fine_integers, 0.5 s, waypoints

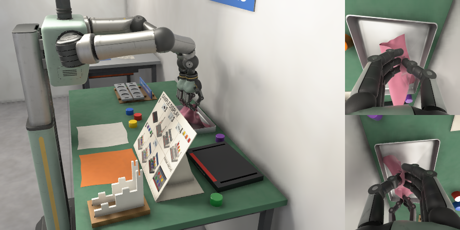R 630 -119 954, 11 0 -99, -99 -1 -11, 0, tips 0 -8 143, 23 7 146, 0 10 147, -23 6 145. L 644 41 906, 8 0 -100, 100 1 8, 0, tips 0 7 143, 23 -7 145, 0 -10 146, -23 -7 146. Base. Camera 90 -1537 1617, 26 87 -43, 96 -28 1
62997,-11879,95377,-21726,21584,-1179,0,0,-776,14284,2303,728,14566,0,978,14673,-2303,611,14522,64441,4118,90648,21708,21902,874,0,0,725,14301,2303,-692,14488,0,-993,14616,-2303,-704,14569,0,0,0

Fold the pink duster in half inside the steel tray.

63227,-12210,95814,-21661,21512,-1407,0,0,-574,14172,2303,730,14572,0,743,14503,-2303,617,14468,63546,5985,94659,21492,21706,1349,0,0,605,14256,2303,-680,14491,0,-795,14528,-2303,-677,14563,0,-1,0
